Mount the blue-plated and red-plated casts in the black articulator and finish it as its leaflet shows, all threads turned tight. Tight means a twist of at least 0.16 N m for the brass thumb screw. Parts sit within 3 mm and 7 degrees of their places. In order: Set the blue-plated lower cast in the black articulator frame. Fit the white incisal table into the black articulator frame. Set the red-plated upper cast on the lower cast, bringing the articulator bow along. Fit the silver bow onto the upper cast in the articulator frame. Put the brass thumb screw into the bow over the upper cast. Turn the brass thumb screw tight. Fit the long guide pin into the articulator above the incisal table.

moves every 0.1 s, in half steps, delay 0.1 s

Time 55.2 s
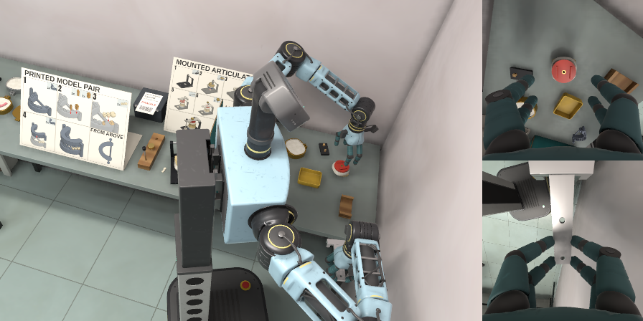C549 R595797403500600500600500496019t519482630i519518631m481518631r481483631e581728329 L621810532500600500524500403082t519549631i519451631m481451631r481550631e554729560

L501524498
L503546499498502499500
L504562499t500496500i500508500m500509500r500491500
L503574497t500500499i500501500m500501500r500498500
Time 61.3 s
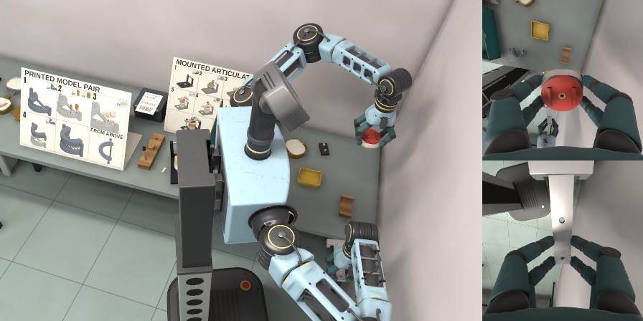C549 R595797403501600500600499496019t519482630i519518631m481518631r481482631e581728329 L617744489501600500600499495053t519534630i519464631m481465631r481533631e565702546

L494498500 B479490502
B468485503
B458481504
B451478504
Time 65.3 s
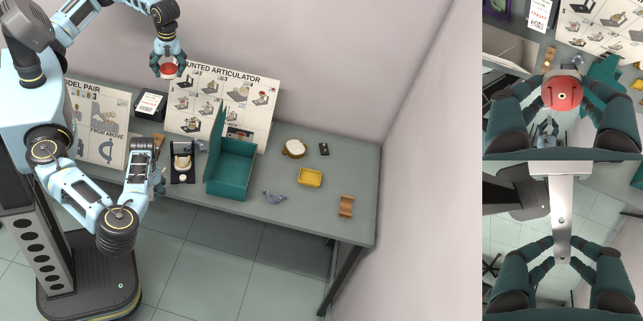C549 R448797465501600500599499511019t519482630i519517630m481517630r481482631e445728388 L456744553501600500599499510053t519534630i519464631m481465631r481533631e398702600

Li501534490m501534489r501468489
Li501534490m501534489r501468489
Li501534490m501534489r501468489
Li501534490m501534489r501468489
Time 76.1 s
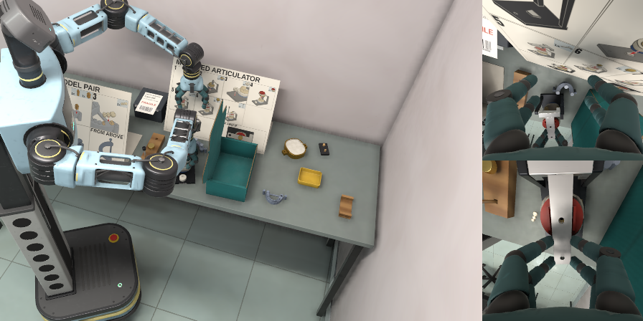C549 R470815513495600502599505509019t519482630i519517630m481517630r481482631e461739439 L474797571501600499600499509072t519544631i519455631m481455631r481544631e405723601

hold
Rt500517493i500473486m500473486r500529485
Rt500506498i500490496m500490496r500510496
Rt500499500i500501500m500501500r500499500
Rt500497500i500503500m500503500r500497500
Rt500495500i500505500m500505500r500495500
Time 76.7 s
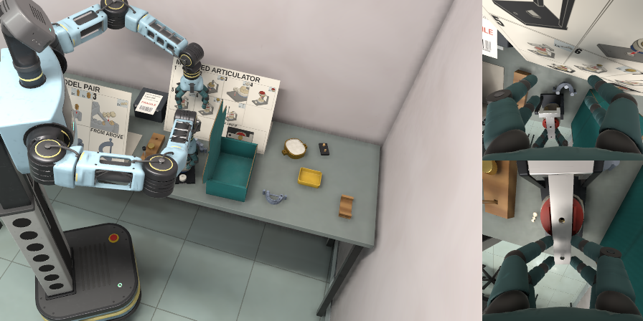C549 R470815513495600502599505509022t519481630i519518630m481519630r481481631e461739438 L474797571501600499600499509072t519544631i519455631m481455631r481544631e405723601

Rt500493500i500508500m500507500r500493500
Rm500507500
hold
hold
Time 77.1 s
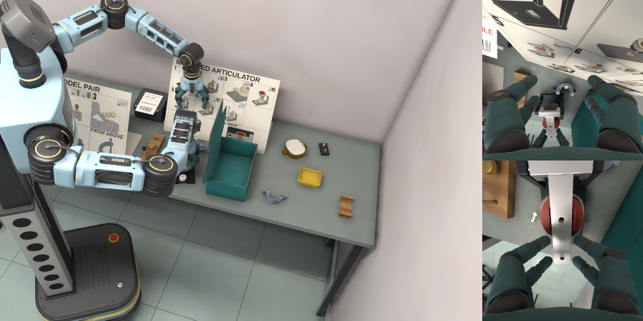C549 R470815513494600502599505509035t519474630i519525631m481525630r481475631e461739439 L474797571501600499600499509072t519544631i519455631m481455631r481544631e405723601

hold
R499496497t500500501m500500501
R499494497
R496490498
R495478497
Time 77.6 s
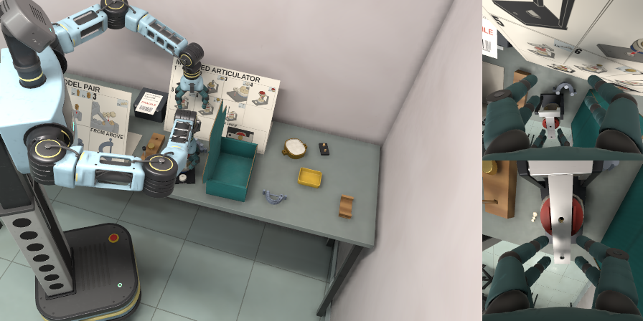C549 R470814513494600502599505509039t519473631i519527631m481527631r481473631e461739438 L474797571501600499600499509072t519544631i519455631m481455631r481544631e405723601

R491462500
R479450505498502499500
R464446517496504498500
R442452532495508497500e501474537
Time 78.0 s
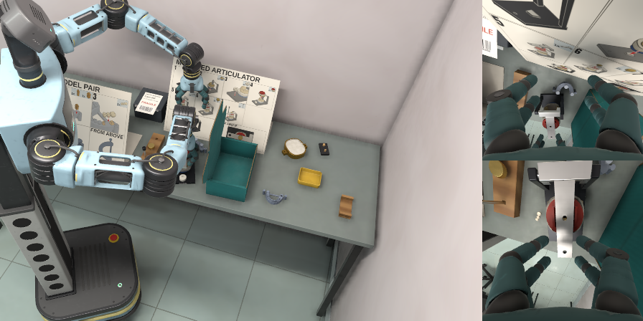C549 R469809513495600502599505509038t519473631i519527631m481527631r481473631e462737438 L474797571501600499600499509072t519544631i519455631m481455631r481544631e405723601

R422462549495510497500e497478555
R406478565493514496500
R398494577493514496500
R402514577493514496500
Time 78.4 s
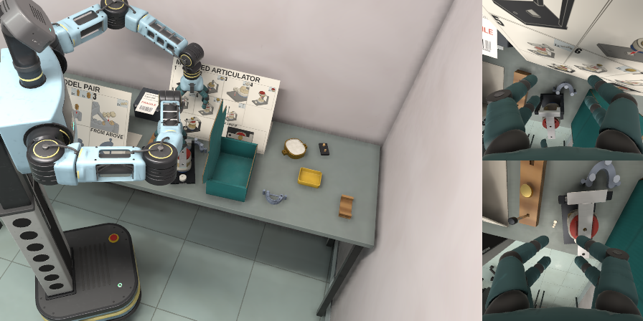C549 R459802519496600500600504504038t519473631i519527631m481527631r481473631e462733446 L474797571501600499600499509072t519544631i519455631m481455631r481544631e405723601

R413530569492514498500
R431542552492512498500
R449546536495510497500
R469542520497508496500
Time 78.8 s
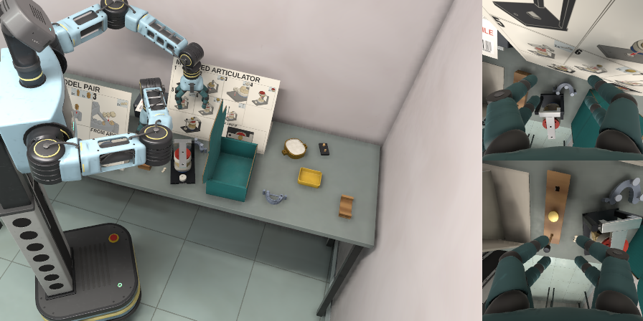C549 R441806534498600493600501494038t519473631i519527631m481527631r481473631e456737464 L474797572501600499600499509072t519544631i519455631m481455631r481544631e405723601

R483534507i500500501e487512520
R491520500
hold
hold
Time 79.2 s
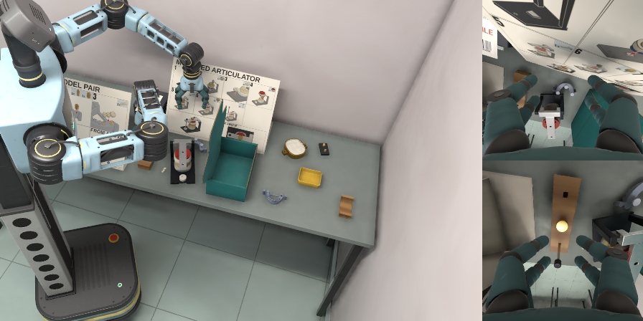C549 R437813537500600491600499490039t519473631i519527631m481527631r481473631e453739469 L474797571501600499600499509072t519544631i519455631m481455631r481544631e405723601

hold
R498508499t500501500i500498500m500498500r500501500
R500520500t500505499i500493499m500493499r500506499
R500538500t500501500i500499500m500499500r500501500
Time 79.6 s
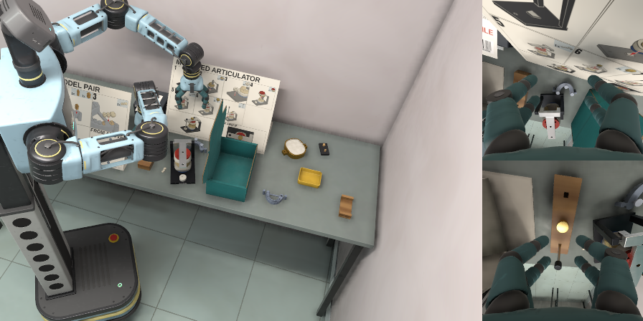C549 R436814537500600492600500490037t519473631i519527631m481527631r481473631e453740469 L474797571501600499600499509072t519544631i519455631m481455631r481544631e405723601

R500552500500500500500t500501500r500501500
R496554498t500499500i500502500m500502500
R498546499
R499532497
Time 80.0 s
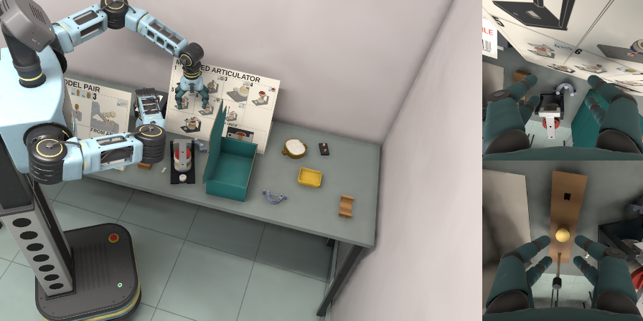C549 R437823537499600491600500490035t519475631i519525631m481525631r481475631e451744470 L474797572501600499600499509072t519544631i519455631m481455631r481544631e405723601

R499520497
hold
R499502497500500500500
hold
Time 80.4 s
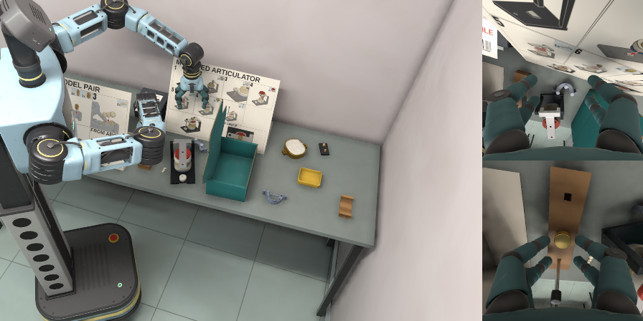C549 R437826537499600492600500490035t519475631i519526631m481525631r481475631e450747471 L474797572501600499600499509072t519544631i519455631m481455631r481544631e405723601

hold
Rt500506500i500495500m500495500r500505500
Rt500510500r500509500
Rt500505500i500495500m500495500r500504500
Rt500505500i500495500m500495500r500505500
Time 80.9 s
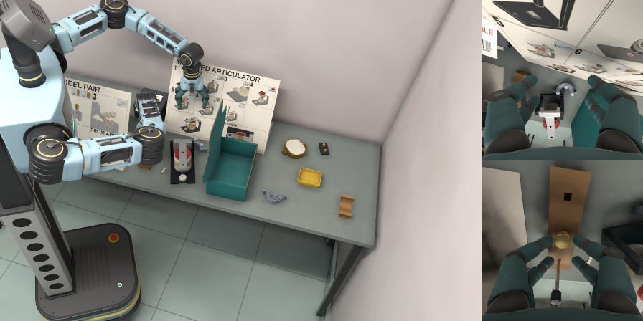C549 R437826537499600491600500490025t519481631i519522631m481522631r481480631e450747471 L474797572501600499600499509072t519544631i519455631m481455631r481544631e405723601

Ri500495500m500495500r500504500
Ri500495500m500495500
Rt500504498i500493497m500494498r500506498
Rt500509496i500486494m500488495r500512495
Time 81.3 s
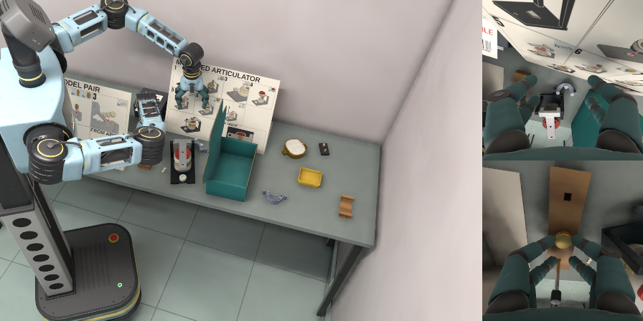C549 R437826537499600491600500490021t519482631i519520632m481517631r481484631e450747471 L474797572501600499600499509072t519544631i519455631m481455631r481544631e405723601

Rt500513494i500480491m500484492r500516492
R497496496t500512495i500481492m500487494r500513494
R497490496t500513495i500480492m500491496r500509496
R499478497r500507498
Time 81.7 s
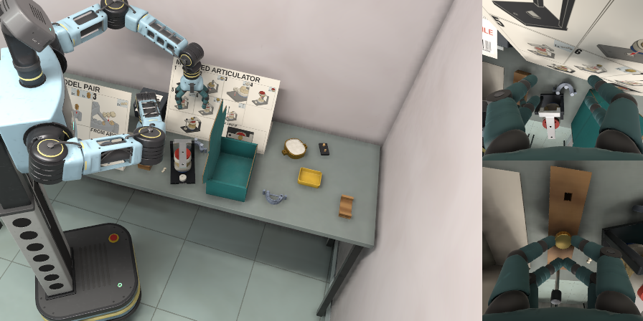C549 R437826537499600491600500490018t519484630i519518631m481506626r481494626e450747471 L474797572501600499600499509072t519544631i519455631m481455631r481544631e405723601

R501466498
R503446499e511470497
R507426499e514460496
R517406502e515452492
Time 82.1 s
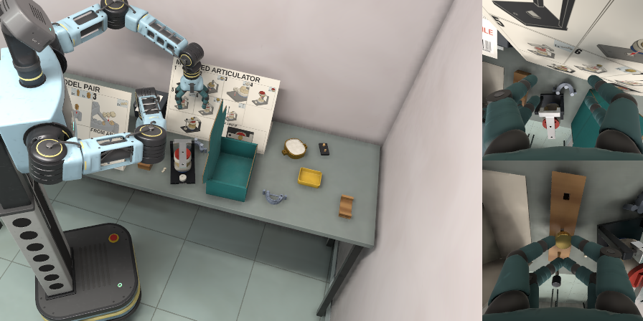C549 R437819537499600491600500490018t519484630i519518631m481507627r481495627e451744470 L474797572501600499600499509072t519544631i519455631m481455631r481544631e405723601

R527392505e514448491
R536382508e510444499
R543380509500496500500
R541392508500484500500
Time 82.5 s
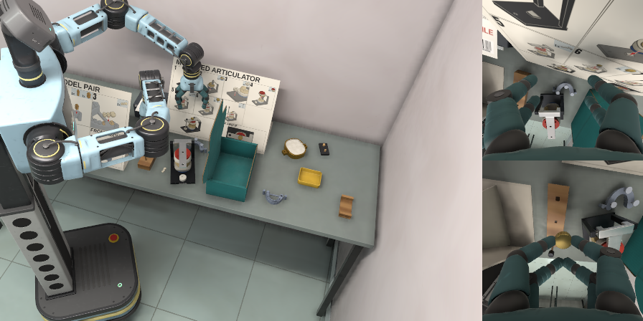C549 R443800539499600492600500490018t519484630i519518631m481507627r481495627e454734469 L474797571501600499600499509072t519544631i519455631m481455631r481544631e405723601

R536410506500468500500
R526434503500450500500
R518456501500432500500
R508478498500416500500
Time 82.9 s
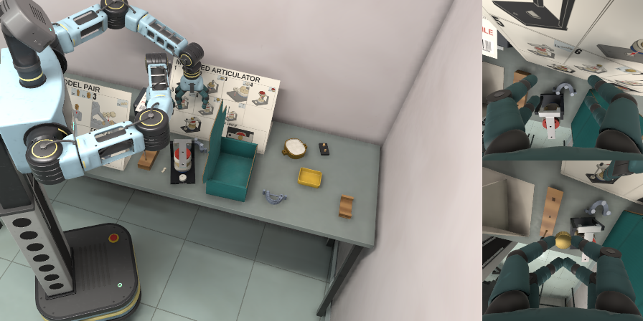C549 R449785540501600492599500513018t519484630i519518631m481507627r481495627e454727468 L474797572501600499600499509072t519544631i519455631m481455631r481544631e405723601

R503494495500404500500e502492496
R499502493500398500500
R499504493500394500500
R499506493500394500500
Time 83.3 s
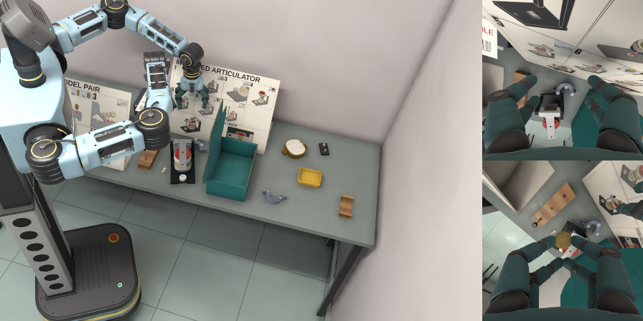C549 R450783540505600494575500566018t519484630i519518631m481507627r481495627e455725467 L474797572501600499600499509072t519544631i519455631m481455631r481544631e405723601

R498506492500394500500e507500488
R498504492500396500500
R499504493500396500500
R499504493500394500500
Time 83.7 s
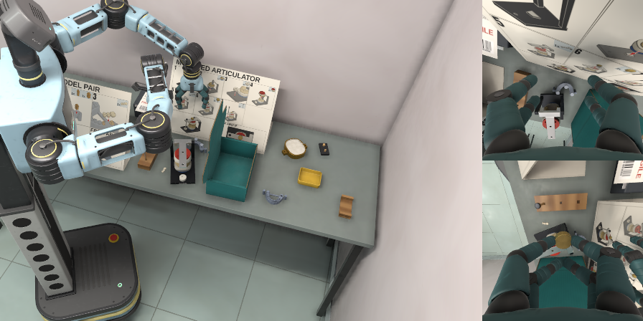C549 R450784539508600498519500598018t519484630i519518631m481507627r481495627e456725465 L474797572501600499600499509072t519544631i519455631m481455631r481544631e405723601

R499504493500394500500e507498483
R499504493500394500500 Le505496496
R499504493500394500500
R499504493500394500500
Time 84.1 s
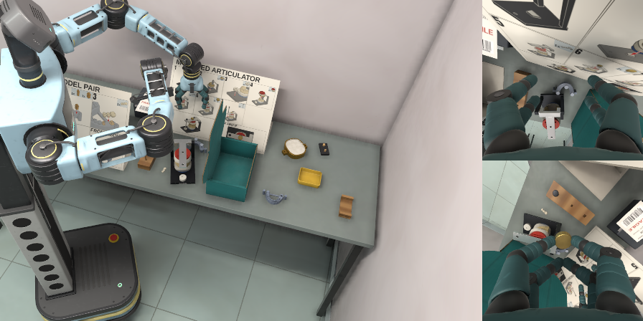C549 R450785539507600504454500589018t519484630i519518631m481507627r481495627e458725461 L474797572501600499600499509072t519544631i519455631m481455631r481544631e405723601

R499504493500394500500
R499504493500396500500
R499504493502396501500
R499504493502394501500
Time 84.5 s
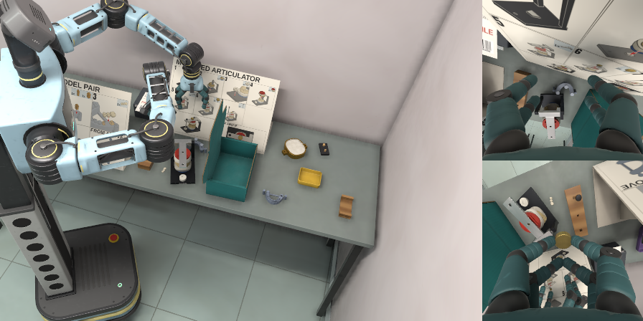C549 R450786538503600507409500542018t519484630i519518631m481507627r481495627e459727458 L474797571501600499600499509072t519544631i519455631m481455631r481544631e405722601

R499504493501394498500e503508490
R499504493501394498500
R498504495500394500500
R500504496500394500500e499506502
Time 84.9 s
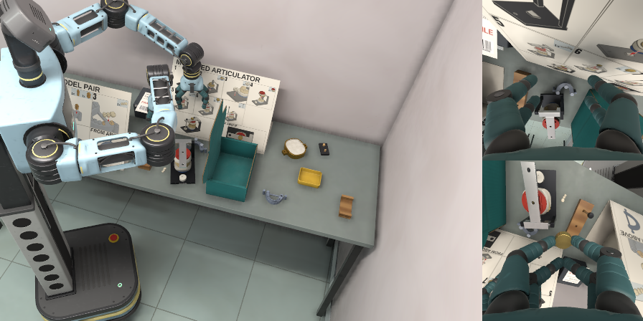C549 R450787537498600509403500477018t519484630i519518631m481507627r481495627e459728456 L474797571501600499600499509072t519544631i519455631m481455631r481544631e405722601

R501506494500396500500
R506510489500402500500
R514514483501410498500
R528524474501428498500
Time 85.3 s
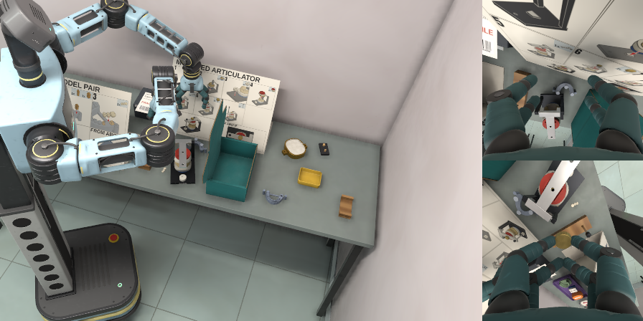C549 R451789536493600505435500424018t519484630i519518631m481507627r481495627e459730457 L474797572501600499600499509072t519544631i519455631m481455631r481544631e405722601

R541534465501444498500e506512476
R549538460500464500500e506514472
R549538460500480500500e506514472
R540530467e504512475
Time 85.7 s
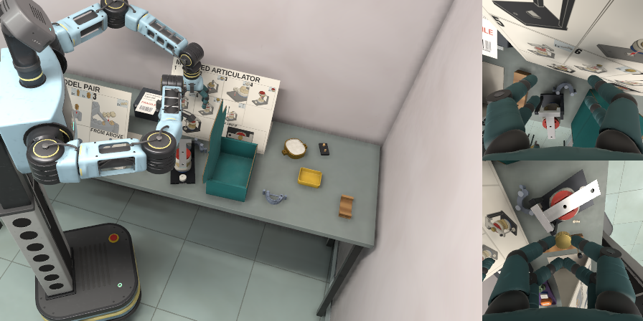C549 R458795530492600503463500407018t519484630i519518631m481507627r481495627e460732453 L474797571501600499600499509072t519544631i519455631m481455631r481544631e405722601

R528522477
R514510487
hold
hold
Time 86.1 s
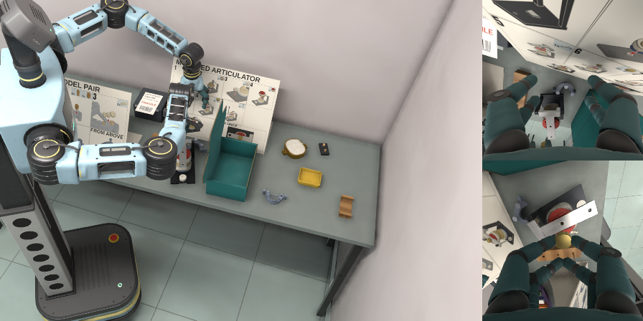C549 R463799527492600503465500406018t519484630i519518631m481507627r481495627e461734449 L474797571501600499600499509072t519544631i519455631m481455631r481544631e405722601

hold
R501506498
R504516497
R505528498497498501500
R506536497t500512496m500493497
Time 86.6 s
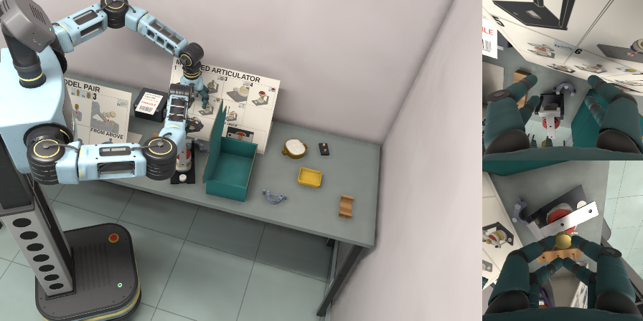C549 R464800527492600503465500406018t519484630i519518631m481507627r481495627e461735449 L474797571501600499600499509072t519544631i519455631m481455631r481544631e405722601

R505536498
R504530497
R501524498500500500500
R499518497
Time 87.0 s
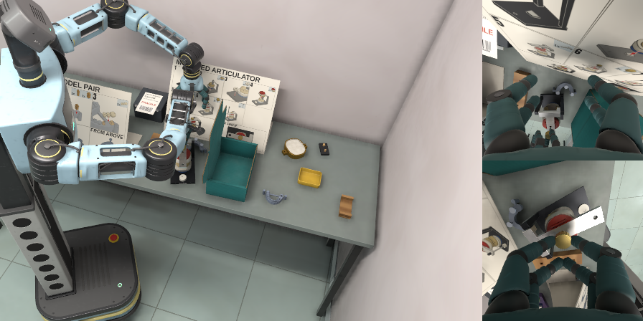C549 R465807527491600502465498406018t519484630i519518631m481507627r481495627e460738451 L474797571501600499600499509072t519544631i519455631m481455631r481544631e405722601

R497514496
R496508498
hold
hold
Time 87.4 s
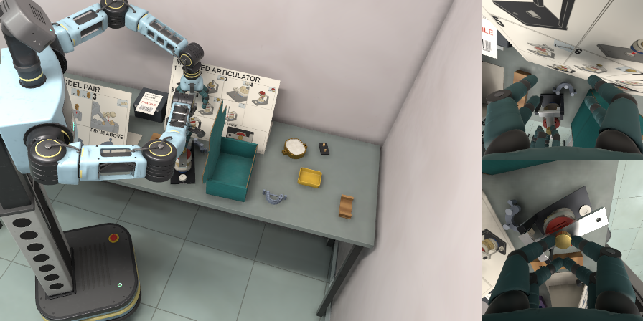C549 R465809527491600501465498406018t519484630i519518631m481507627r481495627e460739451 L474797571501600499600499509072t519544631i519455631m481455631r481544631e405722601

R498500499500516500500
R501500503500534500500
R503500504500560500500e500500500
R506500506500584500500
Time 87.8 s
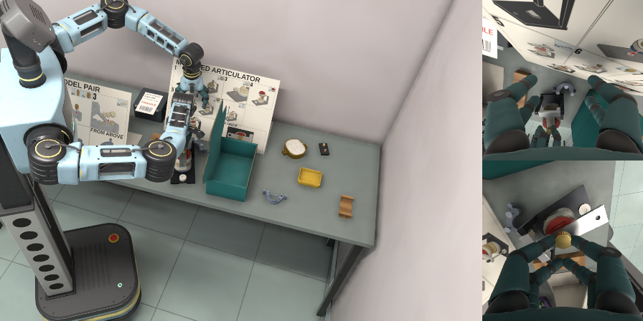C549 R465810527491600502457498410018t519484630i519518631m481507627r481495627e460740451 L474797571501600499600499509072t519544631i519455631m481455631r481544631e405722601

R510500507500610500500
R512500507500628500500e500502496
R514500503500638500500e501500494
R516500500501640498500e502500496
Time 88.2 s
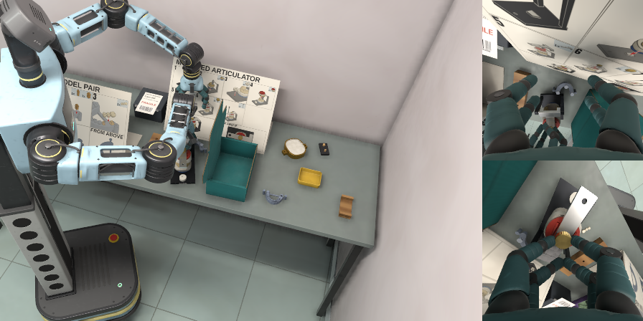C549 R467810529494600506413498452018t519484630i519518631m481507627r481495627e460740451 L474797571501600499600499509072t519544631i519455631m481455631r481544631e405722601

R516500495501642498500e501502494
R517500493501642498500e500504496
R515500490502642501500e500504496
R512500486502642501500e500504500
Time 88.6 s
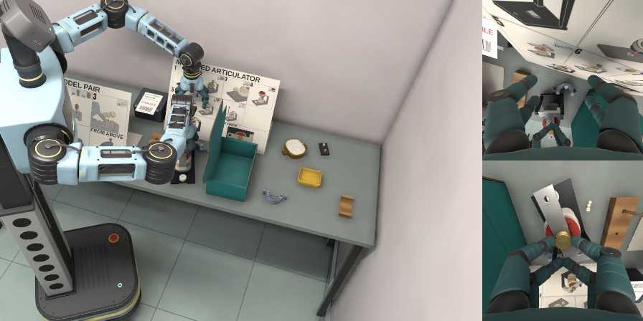C549 R470810529501600508403499526018t518484630i519518631m481507627r481495627e460740449 L474797571501600499600499509072t519544631i519455631m481455631r481544631e405722601

R508500481500642500500e499504497
R503500481500642500500e498508499
R500500479500644500500e497512501
R497500480500644500500e497510505
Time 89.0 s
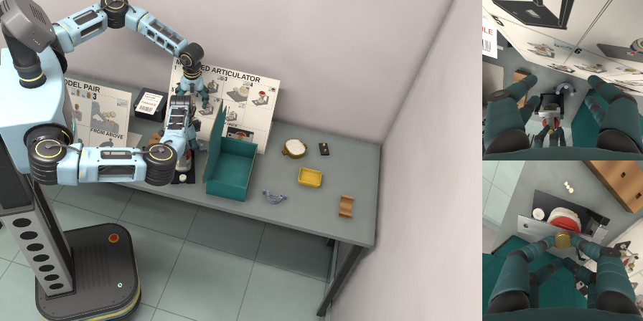C549 R473810526507600505459498591018t518483631i519518630m481507627r481495627e460740449 L474797571501600499600499509072t519544631i519455631m481455631r481544631e405722601

R492500482500642500500e496512507
R489500483500642500500e496512507
R485500485501642498500e495516504
R482500488500642500500e494518506
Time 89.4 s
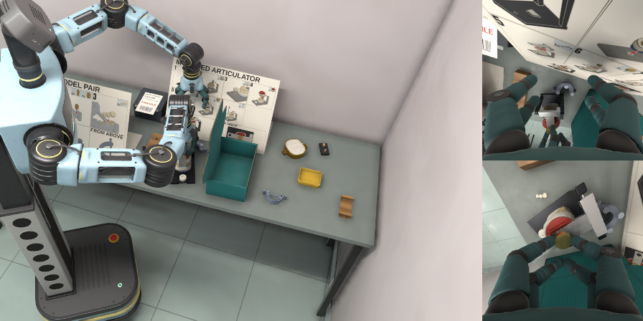C549 R472810523508600497554498584018t518483631i519518630m481507627r481495627e460742449 L474797571501600499600499509072t519544631i519455631m481455631r481544631e405722601

R480500491500642500500e494518511
R480500496500642500500e494518508
R479500500500642500500e493520510
R480500503500642500500e493520510
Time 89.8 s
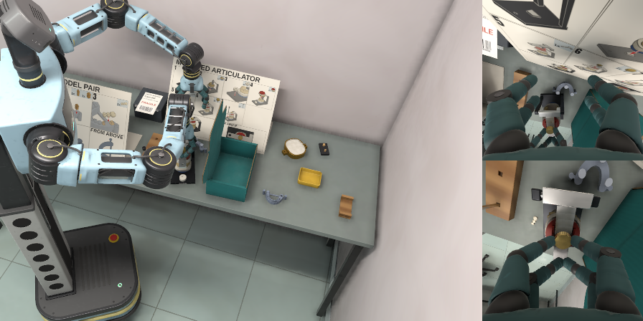C549 R469810521503600492599498511018t518483631i519518630m481507627r481495627e459745450 L474797571501600499600499509072t519544631i519455631m481455631r481544631e405722601

R482500508500642500500e493520510
R484500512500642500500e492520507
R488500514500642500500e492522507
R491500513500634500500e492520502
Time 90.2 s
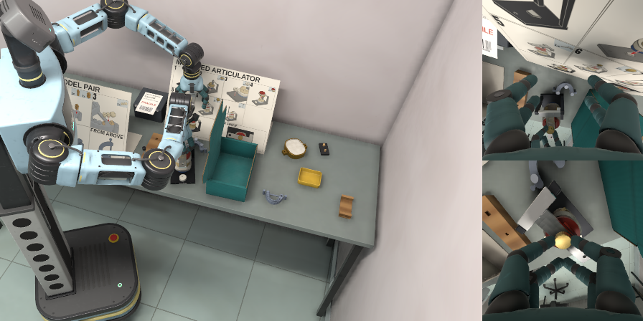C549 R466810522495600493571498430018t518483631i519518630m481507627r481495627e457749451 L474797571501600499600499509072t519544631i519455631m481455631r481544631e405722601

R494500508500594500500
R496500503
R498500499500514500500
hold
